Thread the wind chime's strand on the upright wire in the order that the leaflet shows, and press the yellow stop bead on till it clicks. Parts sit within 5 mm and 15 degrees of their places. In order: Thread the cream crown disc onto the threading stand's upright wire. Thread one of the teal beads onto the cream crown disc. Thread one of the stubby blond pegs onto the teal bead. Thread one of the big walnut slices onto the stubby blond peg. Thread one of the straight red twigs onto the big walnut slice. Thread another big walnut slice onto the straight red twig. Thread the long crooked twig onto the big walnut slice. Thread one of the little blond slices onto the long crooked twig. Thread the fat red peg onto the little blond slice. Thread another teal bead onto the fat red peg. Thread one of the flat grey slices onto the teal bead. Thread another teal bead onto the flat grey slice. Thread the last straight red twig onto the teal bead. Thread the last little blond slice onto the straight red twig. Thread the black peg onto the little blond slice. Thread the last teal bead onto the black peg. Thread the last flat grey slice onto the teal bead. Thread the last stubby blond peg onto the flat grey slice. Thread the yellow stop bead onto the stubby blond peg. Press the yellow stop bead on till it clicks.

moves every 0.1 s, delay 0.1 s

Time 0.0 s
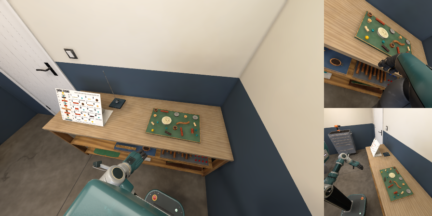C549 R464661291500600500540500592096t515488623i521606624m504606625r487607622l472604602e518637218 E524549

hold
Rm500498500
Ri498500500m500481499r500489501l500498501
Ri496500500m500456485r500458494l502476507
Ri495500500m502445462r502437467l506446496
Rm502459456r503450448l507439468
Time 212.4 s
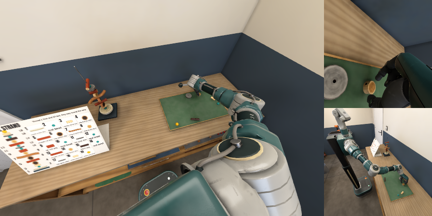C555 R574661402540591489528499596018t515524624i516570625m506543575r490540566l478539560e583589312 E472555

R503504499500501500500
R503504499
R502504499
R501505499
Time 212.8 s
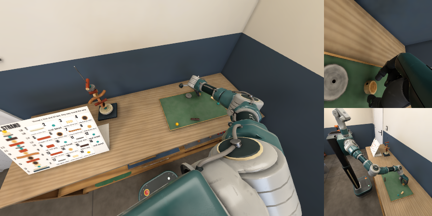C555 R576663403540591488529500596018t515524624i516570625m506543575r490540566l478539560e583590312 E472555

R500505499
R499505499
R499505499
R500505498
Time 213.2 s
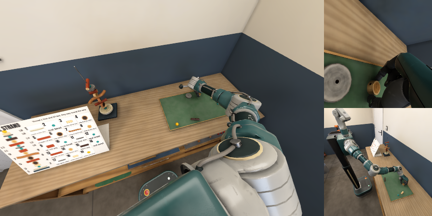C555 R576665403540591488529500596018t515524624i516570625m506543575r490540566l478539560e582591312 E472555

R500499498t500499500i500501500
Rt500504500i500497500m500500498r500500499l501500499
Rt501505499i501495499m500500497r500500497l501500497
Rm500500497
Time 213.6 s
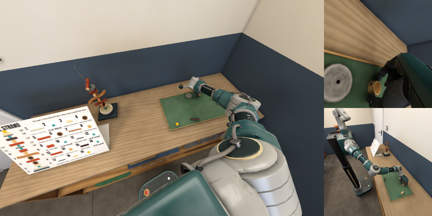C555 R576665403540591488529500596017t515525624i515570625m506543574r490540566l479539559e581591312 E472555

Rt500504499i500495499m500500497r500500497l501500497
Rm500500497r500500497l500500498
Rt500500501i500499500m500500497l500500498
Rt500501500m500500497r500501498l500501498
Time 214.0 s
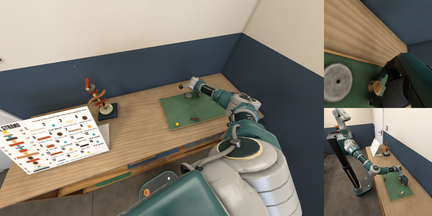C555 R576665403540591488529499596013t515528623i515567624m506544570r490540562l479539556e581591312 E472555

Ri500499500
Rt500502500i500498500
hold
Rm500500501
Ri500497500l500500501
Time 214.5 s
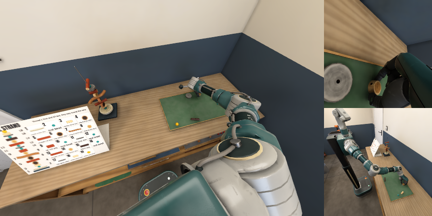C555 R576665403540591488529500596013t515528624i515567625m506544567r490541560l479540554e581591312 E472555

R500497499
R499483498t500503500
R497467498i500497499
R486459495501500504500t500504499i500496499
R473462492501499508500
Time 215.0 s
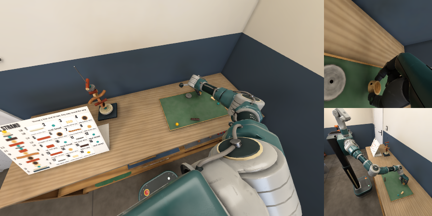C555 R575659402540591489529499596012t515528624i515567625m506543568r490541561l478540555e584588312 E472555

R461466489501499511500
R454469488502499512500
R452469488502499513500
R452469487502498513500t501504499i501495499
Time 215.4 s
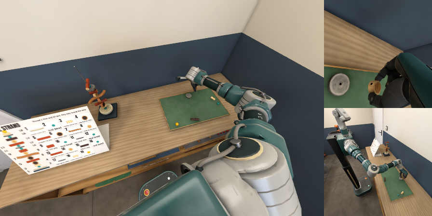C555 R561645399528596491528501596012t515528624i515567625m506543568r490541561l478540555e588584311 E472555

R452470487502498513500t500505499i501494499m500501499r500501499l501500499e500494503
R452470487502498513500t500506499
R452470487502498514500m500501498r500501498l500500498
R451470487501498514500
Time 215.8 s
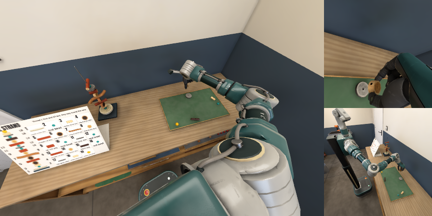C555 R541633394510599495525502597012t515528624i515567625m506544567r490542560l479540554e588582312 E472555

R451470487501499513500t501505499m500500499
R451471487502499513500t500504499i500495499
R452470487502498513500t500503499i500496499m500499501r500500501l501500501
R452471486502498513500
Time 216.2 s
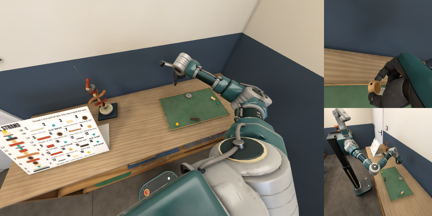C555 R521621390491600498522504597012t515528624i515567625m506545566r490542558l478540553e585584314 E472555

R452470487502498513500m500500502r500499501
R452471487502498513500l500500501e482504510
R452471487502498514500e481504510
R452471487502499514500e478505510
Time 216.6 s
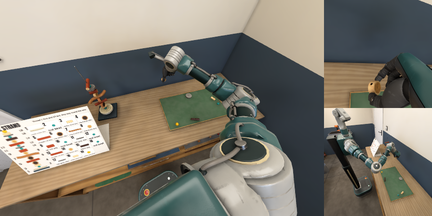C555 R501609385473596500518505598012t515528624i515567625m506544567r490541560l479540554e578586318 E472555

R452471487502499513500
R452471487503498513500
R451472487503498513500
R451472487502498514500
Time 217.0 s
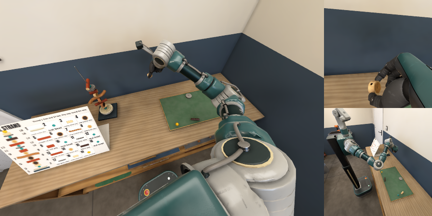C555 R481597380456590502515505599012t515528624i515567625m506544568r490541560l478540555e567589322 E472555

R451471486502498513500
R452471487502498513500e469501509
R452471487502499513500
R452472487502499513500
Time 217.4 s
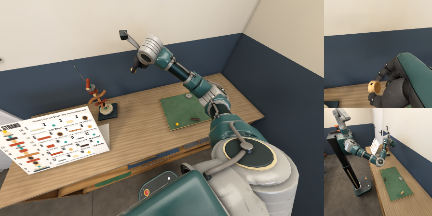C555 R461585375440580503511505599012t515528624i515567625m506544568r490541560l478540555e554590326 E472555

R451472486503498514500
R451472487503498514500
R452472487502499513500
R452472487502499513500
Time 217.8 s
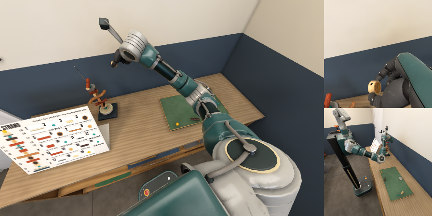C555 R441573370426567504508504600012t515528624i515567625m506544568r490541560l478540555e539591328 E472555

R452476486503498514500e466499498
R453482487503498514500
R451492487503499513500
R449502486502499512500
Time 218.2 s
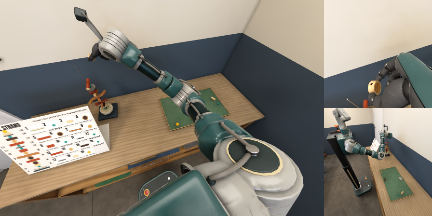C555 R421563366415552504506502600012t515528624i515567625m506544568r490541560l478540555e525591327 E472555

R456511488501499509500t501505499e477507491
R469514491501499506500i501495499e490500497
R486511496t501506499i501494499m500500499r500501499l500500499e499498501
R496505497t500505499i501495499
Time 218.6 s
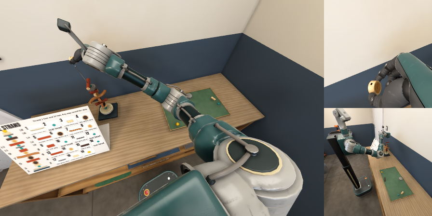C555 R404566362409541503504501600012t515528624i515567625m506544568r490541560l478540555e515593324 E472555

Rt500504499i500496499
Rr500500501l501500500
Rm500500501l501500501
hold
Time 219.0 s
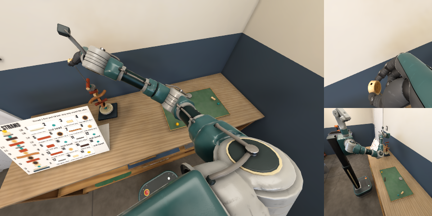C555 R402567361408540503504501600012t515528624i515567625m507544567r490542559l478540554e515593324 E472555

hold
R500500499
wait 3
R499501498
R499503498
R498505498
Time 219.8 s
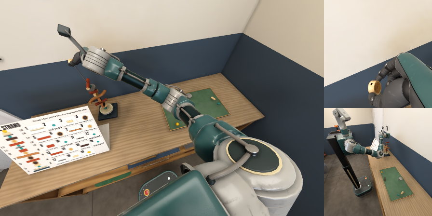C555 R402567361409540503504501600012t515528624i515567625m507544567r490542560l479540555e515593324 E472555

R499506498
R499506498
R500506499
R500505499
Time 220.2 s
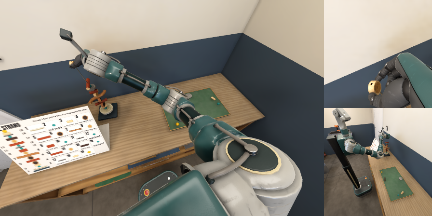C555 R402570361409540503504501600012t515528624i515567625m507544567r490542560l479540555e515595323 E472555

hold
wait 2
R499500498
hold
R499509499500498501500
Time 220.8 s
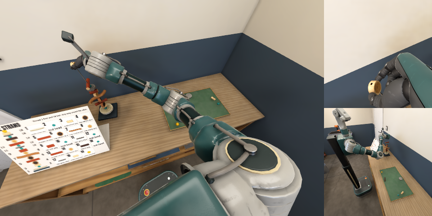C555 R402571361409540503504501600012t515528624i515567625m507544567r490542560l479540555e516595323 E472555

R500522500500494501500
R500536501500490500500e519510498
R500543501501488500500e521508499
R500539501501489500500e518506499
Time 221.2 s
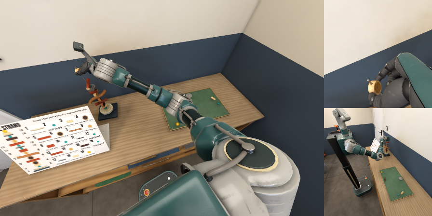C555 R402581362408540494494501600012t515528624i515567625m507544567r490542560l479540555e519599322 E472555

R500530500500491500500t500503500
R499517499t500502500i500498500
R500509499500498500500t500501500i500501500
Rt500499500
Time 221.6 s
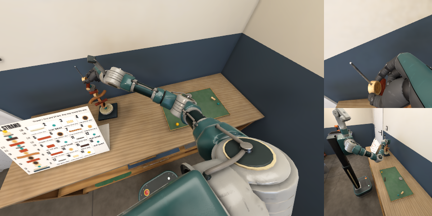C555 R402593362409540485484500599013t515527624i515567625m507544567r490542560l479540555e525601321 E472555

Rt500498500i500502500
Rt500497500i500502500
Ri500502500
Rt500497500i500502500m500500502r500500502l500500502
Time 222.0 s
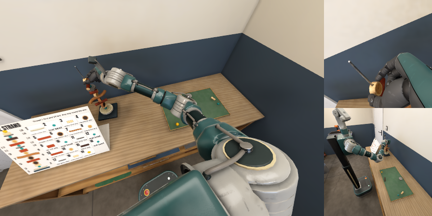C555 R402593362409540485484500599017t514525624i515569625m507544568r490542560l479540555e525601321 E472555

R508492499m500499504r500498503l500499503
R521482501t501498500i500501500m500500505r500498503l500498503
R536475504501498499500i500501500m500499503r500499503l500499503
R547475505502496498500m500500502
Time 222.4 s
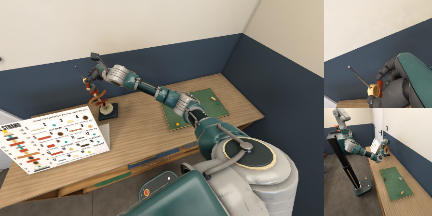C555 R408588363409540485484500599020t515523624i515571625m507543572r490540563l479539558e529600322 E472555

R553481504503493497500t500494500i500506500m500500502r500500502
R556489502505489496500t500488500i500511500e560473509
R553499499506486494500t500486500i500513500
R548509495507486494500
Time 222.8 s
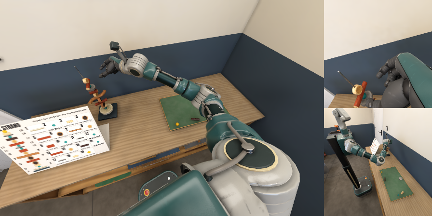C555 R429582364414545477472495596032t515515624i515580625m507543574r490540566l479539559e549592326 E472555

R539521490507486494500
R531532487506486494500
R532533488506486494500
R541530491506487495500
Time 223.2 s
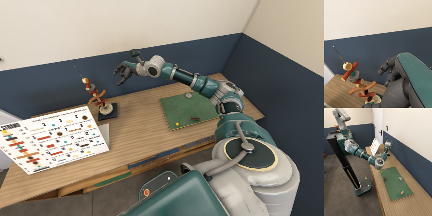C555 R444592360423555466454490588042t515507624i515586625m507543574r490540566l479539559e566585324 E472555

R550525493507487495500
R552524492507487494500
R551523492506486494500
R550524492506486494500
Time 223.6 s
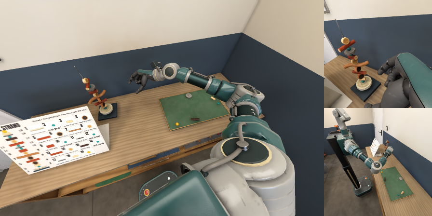C555 R464603357435564460438486578042t515507624i515586625m507543574r490540566l479539559e581583317 E472555

R551525492506486495500
R551524492507487495500
R551524492507487494500
R551524493506486494500
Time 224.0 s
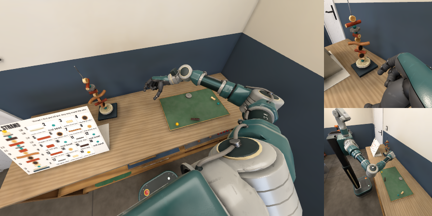C555 R486613355447572455425485564042t515507624i515586625m507543574r490540566l479539559e591581309 E472555

R551524492506486494500
R551524492506487494500
R551524492507487494500
R551525492506486494500
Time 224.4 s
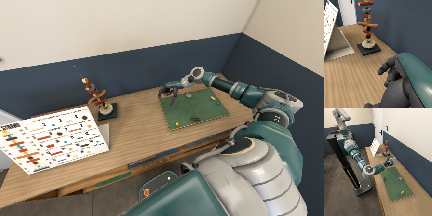C555 R507624352462580454413486548042t515507624i515586625m507543574r490540566l479539559e598577304 E472555

R551524492506486494500
R551525492506487494500e508487494
R551524492507487494500
R551524491507487494500
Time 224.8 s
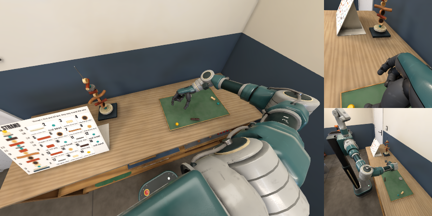C555 R529635350477587456405490530042t515507624i515586625m507543574r490540566l479539559e603573300 E472555

R551525491506487494500
R552525491506487494500
R546528492505488495500
R536532493505490496500
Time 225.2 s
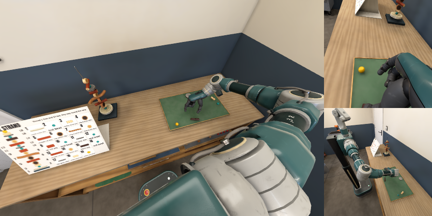C555 R550646347491592461401496512042t515507624i515586625m507543574r490540566l479539559e605569298 E472555

R522535495503494497500
R509533497
R501523499
R499510499
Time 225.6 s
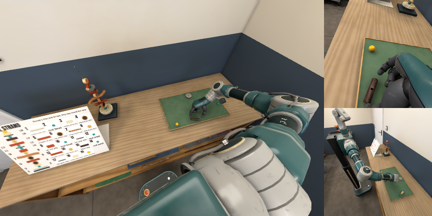C555 R558659346497593464400498505042t515507624i515586625m507543574r490540566l479539559e604575297 E472555

hold
hold
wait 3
R499498499
hold
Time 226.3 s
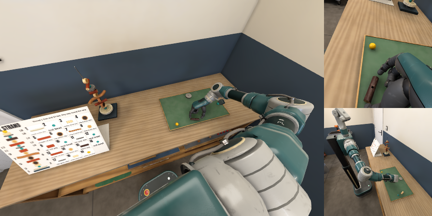C555 R559661346497593464400499505042t515507624i515586625m507543574r490540566l479539559e603577298 E472555

hold
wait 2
R499502498
R498504497
R498505496
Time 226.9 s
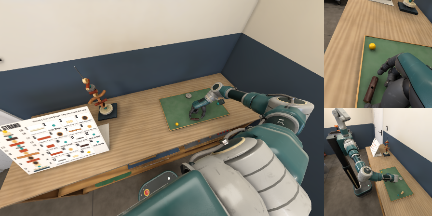C555 R558661346497593464400499505042t515507624i515586625m507543574r490540566l479539559e603577298 E472555

R498505497
R499505497
R499505498
R499505498
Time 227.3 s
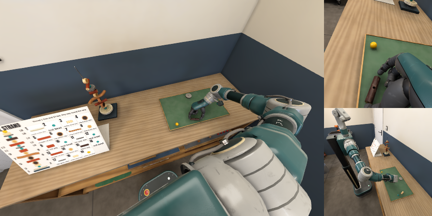C555 R558663345497593464400499505042t515507624i515586625m507543574r490540566l479539559e602578298 E472555

R499506499
R500505499
R500504499
R500499498
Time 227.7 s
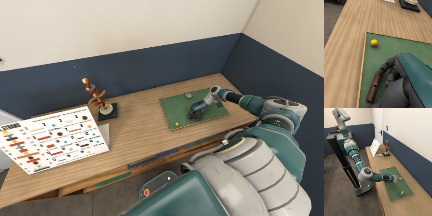C555 R558665346497593464400499505042t515507624i515586625m507543574r490540566l479539559e602580298 E472555

hold
hold
R499499499
hold
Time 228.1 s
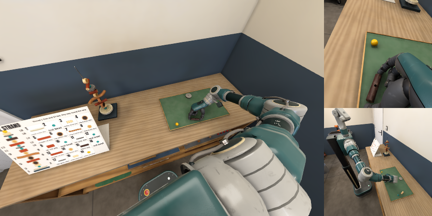C555 R558665345497593464400499505042t515507624i515586625m507543574r490540566l479539559e602580298 E472555

hold
Rt500504500i500497500
Rt500506500i500495500
Rt500506500i500495500
Ri500495500
Rt500501500i500498500
Rt500504500i501495500m500500498r500501498l500500499
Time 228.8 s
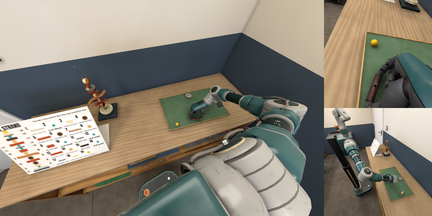C555 R558665345497593464400499505036t515511624i515582625m507543574r490540566l479539559e602580298 E472555

Rm500500497r500500497l501500497
Rt500506500i500495500m500500497
Rm500500497r500500497l501500497
Rm500500497l500501498
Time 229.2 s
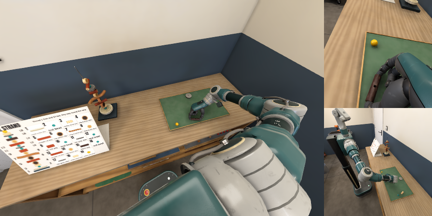C555 R558665345497593464400499505036t515511624i515581625m507543571r491540563l479539557e602580298 E472555

Ri500495500m500500497
R499498499r499501498l500501499
R498484499
R496467499
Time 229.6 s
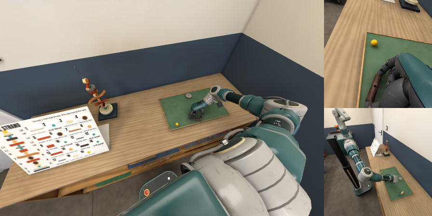C555 R558665345497593464400499505036t515512624i515581626m507543568r490541560l479540555e602580298 E472555

R484457500501502500500
R469458502500505500500
R457462503500507500500
R452465505500507500500
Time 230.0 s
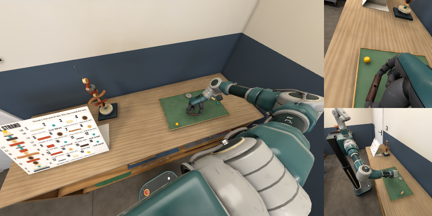C555 R549649346496593464400499509036t515512624i515581626m507543568r490541560l479540554e605571297 E472555

R450467504501507500500
R449467504501508500500
R450467504501508500500
R450467504501508501500
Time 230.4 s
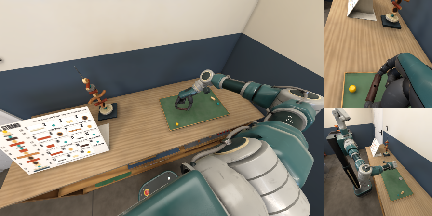C555 R529635348493594466402499519035t515512624i515581626m507543568r490541560l479540554e604570299 E472555

R450467504500508501500
R450467504500508500500
R450467504501508500500e480512519
R450467504501507500500e477510521
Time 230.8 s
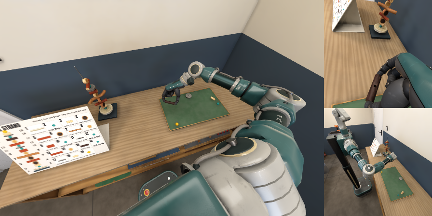C555 R509622350489594467404499530035t515512624i515581626m507543568r490541560l479540554e598575304 E472555

R450467504501507500500
R450467504501508500500
R450467504501508500500
R450467503501508500500
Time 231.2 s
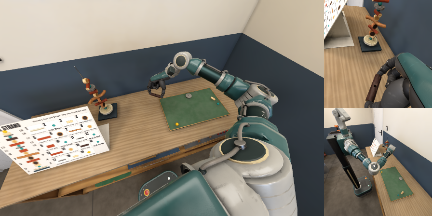C555 R489609352486594469408499540035t515512624i515581626m507543568r490541560l479540554e587580314 E472555

R450466503501508500500
R450467503501508500500
R450467504501507501500
R450467504501507500500
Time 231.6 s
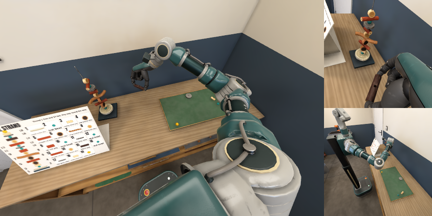C555 R469595354483594472413499549035t515512624i515581626m507543568r490541560l479540554e571581324 E472555

R450467504501508500500
R450467503501508500500
R450467503501508500500
R451467503501507500500
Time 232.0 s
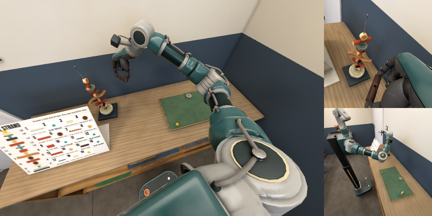C555 R449582356480594474419499558035t515512624i515581626m507543568r490541560l479540554e551576332 E472555

R450467503501507500500e452474508
R450467503501508500500
R449468504501509500500
R448473504502509501500
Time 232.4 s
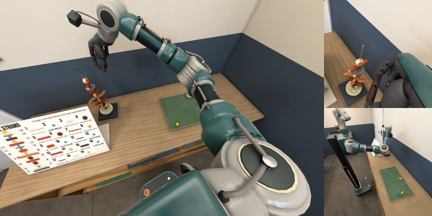C555 R428568358478594476425499566035t515512624i515581626m507543568r490541560l479540554e531566336 E472555

R446486504502508500500
R445498504501507500500
R454509503501505500500
R467514502501503501500
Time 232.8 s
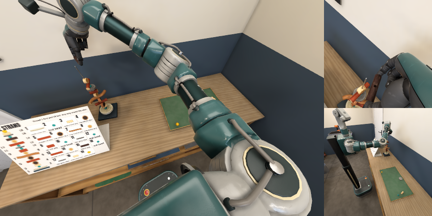C555 R407564361476595479432499574035t515512624i515581626m507543568r490541560l479540554e509557332 E472555

R484511501501502501500
R495505500
hold
hold
